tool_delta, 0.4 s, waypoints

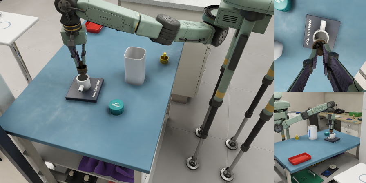R -233 590 733, -1 100 1, -100 0 -5, 13. Base. Camera 748, 0 73 69, 100 0 0

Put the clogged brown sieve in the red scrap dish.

R353496499501500500496
